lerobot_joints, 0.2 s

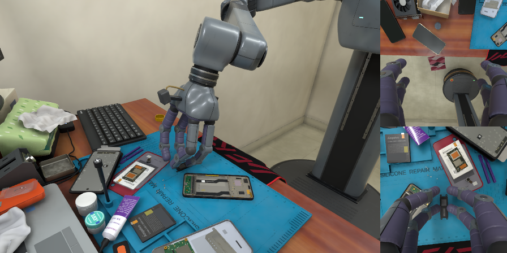R joints 78 24 -91 71 66 -70 146, 832 -108 39, 31 -2 -95, -8 -100 0, 13, tips 22 -16 176, 22 16 176, -22 16 176, -22 -16 176. L joints 98 53 -88 93 95 -98 131, 691 298 246, 0 0 -100, 0 -100 0, 151, tips 22 88 176, 22 -88 176, -22 -88 176, -22 88 176. Torso joints 559. Camera 1118 261 382, -57 -66 -49, -77 64 3
{"right_j1.pos": 77.6, "right_j2.pos": 24.0, "right_j3.pos": -90.8, "right_j4.pos": 70.9, "right_j5.pos": 66.1, "right_j6.pos": -70.2, "right_j7.pos": 146.1, "right_grip.pos": 8, "right_thumb_x.pos": 22.1, "right_thumb_y.pos": -16.0, "right_thumb_z.pos": 176.0, "right_index_x.pos": 22.1, "right_index_y.pos": 15.8, "right_index_z.pos": 175.8, "right_middle_x.pos": -22.1, "right_middle_y.pos": 15.8, "right_middle_z.pos": 175.9, "right_ring_x.pos": -22.1, "right_ring_y.pos": -15.9, "right_ring_z.pos": 176.0, "left_j1.pos": 97.8, "left_j2.pos": 52.6, "left_j3.pos": -88.4, "left_j4.pos": 92.7, "left_j5.pos": 95.1, "left_j6.pos": -97.6, "left_j7.pos": 130.5, "left_grip.pos": 100, "left_thumb_x.pos": 22.1, "left_thumb_y.pos": 87.6, "left_thumb_z.pos": 175.9, "left_index_x.pos": 22.1, "left_index_y.pos": -87.6, "left_index_z.pos": 175.9, "left_middle_x.pos": -22.1, "left_middle_y.pos": -87.6, "left_middle_z.pos": 175.9, "left_ring_x.pos": -22.1, "left_ring_y.pos": 87.7, "left_ring_z.pos": 175.9, "t1.pos": 559.0}

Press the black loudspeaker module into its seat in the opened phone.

{"right_j1.pos": 77.3, "right_j2.pos": 23.8, "right_j3.pos": -90.9, "right_j4.pos": 70.6, "right_j5.pos": 65.9, "right_j6.pos": -69.9, "right_j7.pos": 146.0, "right_grip.pos": 8, "right_thumb_x.pos": 22.1, "right_thumb_y.pos": -15.3, "right_thumb_z.pos": 176.1, "right_index_x.pos": 22.1, "right_index_y.pos": 16.2, "right_index_z.pos": 175.9, "right_middle_x.pos": -22.1, "right_middle_y.pos": 15.5, "right_middle_z.pos": 175.9, "right_ring_x.pos": -22.1, "right_ring_y.pos": -15.5, "right_ring_z.pos": 176.0, "left_j1.pos": 97.8, "left_j2.pos": 52.6, "left_j3.pos": -88.4, "left_j4.pos": 92.7, "left_j5.pos": 95.1, "left_j6.pos": -97.6, "left_j7.pos": 130.5, "left_grip.pos": 100, "left_thumb_x.pos": 22.1, "left_thumb_y.pos": 87.6, "left_thumb_z.pos": 175.9, "left_index_x.pos": 22.1, "left_index_y.pos": -87.6, "left_index_z.pos": 175.9, "left_middle_x.pos": -22.1, "left_middle_y.pos": -87.6, "left_middle_z.pos": 175.9, "left_ring_x.pos": -22.1, "left_ring_y.pos": 87.7, "left_ring_z.pos": 175.9, "t1.pos": 559.0}
